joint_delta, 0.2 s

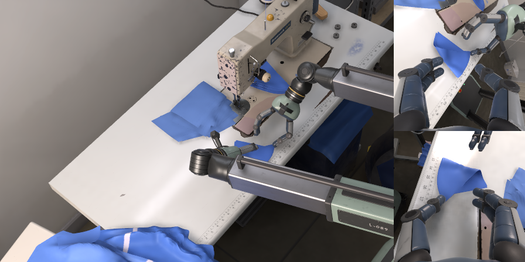R joints -4 76 208 50 -71 -27, 689 50 27, 12 73 -67, 94 13 32, 51, tips 0 -35 145, 12 33 147, -12 33 147. L joints 15 82 245 45 -94 35, 688 165 73, 1 -72 -69, -62 -55 56, 60, tips 0 39 145, 12 -38 147, -12 -38 147. Torso joints 590. Camera -1 919 1613, 45 -38 -81, -75 -65 -11

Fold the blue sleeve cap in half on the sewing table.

R500498500500503497505t500496501i500500500m500500500 L497501501505496383501t500500500i500500500m500500500
